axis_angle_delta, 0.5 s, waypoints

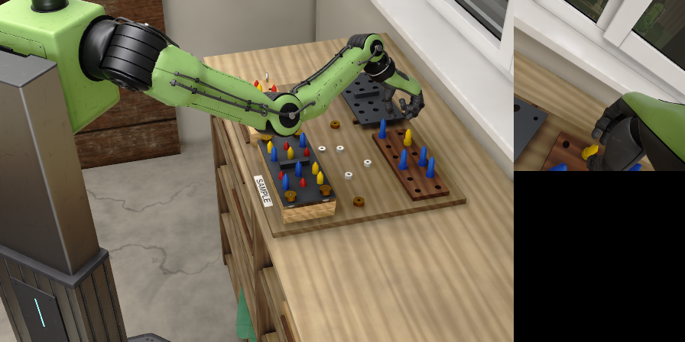R 628 -501 113, -1 0 -100, 58 -81 -1, 23, tips 15 28 124, 23 66 125, 6 65 125, -10 40 66. Base. Camera -806 -963 1060, 68 42 -60, 50 -86 -4

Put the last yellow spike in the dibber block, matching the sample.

position: 0.2 -2.6 -1.9; rotation: -0.76 -0.27 -0.59 0.6; gripper: 2.2; thumb: 0.0 0.0 0.0; middle: 0.0 -0.1 0.0; ring: 0.0 0.0 -0.1
base: 0.0 0.0 0.0
